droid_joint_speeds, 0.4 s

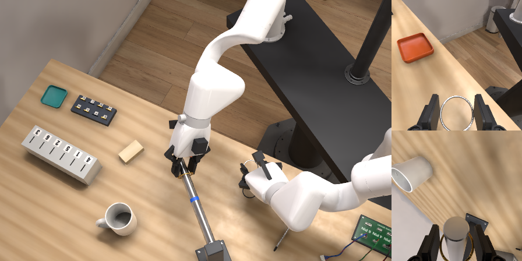R joints 67 27 -34 100 33 23 106, 622 84 180, 49 36 -80, -87 13 -47, 44. L joints 97 -25 -93 144 47 43 -126, 434 151 80, -3 -83 -56, -100 3 0, 45. Camera 759 537 1426, -16 -39 -91, -87 48 -5

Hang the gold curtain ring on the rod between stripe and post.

[-0.02, 0.49, 0.01, -0.72, -0.06, 0.26, 0.36, 0.61, 0.00, 0.00, 0.00, 0.00, 0.00, 0.00, 0.00, 0.60]
